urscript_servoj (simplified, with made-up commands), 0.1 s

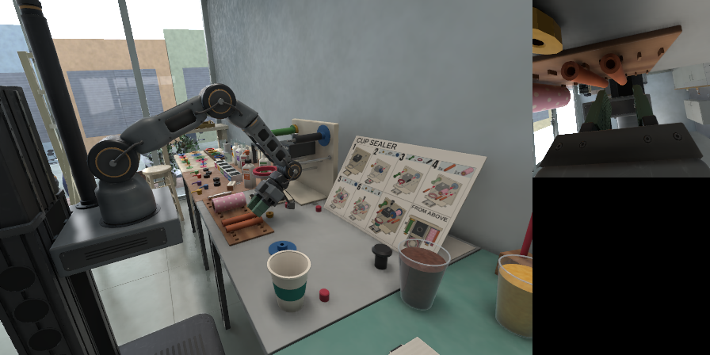R joints 2 60 83 -1 87 -1, 435 -17 69, -77 0 -64, 0 -100 0, 36. Torso joints 510. Base. Camera 151 -766 452, 39 87 -32, 90 -43 -7
servoj([0.0328, 1.0508, 1.4512, -0.0232, 1.5115, -0.0167])
rq_move(157)
set_torso([0.510])
set_base([0.000, 0.000, 0.0000])

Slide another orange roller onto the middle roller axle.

servoj([0.0288, 1.0612, 1.4502, -0.0206, 1.5024, -0.0141])
